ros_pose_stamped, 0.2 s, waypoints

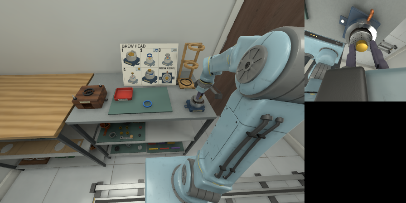R 431 -105 100, 0 0 -100, 60 -80 0, 32. Base. Camera 20 181 516, 68 -3 -73, -4 -100 0
pose: {position: {x: 0.4309, y: -0.1052, z: 0.1002}, orientation: {x: -0.949, y: -0.317, z: -0.001, w: 0.001}}
gripper: {position: 0.0320}
base: {forward: 0.0000, left: 0.0000, turn_left: 0.000}

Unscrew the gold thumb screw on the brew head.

pose: {position: {x: 0.4368, y: -0.1024, z: 0.1005}, orientation: {x: -0.994, y: -0.107, z: 0.000, w: 0.002}}
base: {forward: 0.0000, left: -0.0001, turn_left: 0.000}
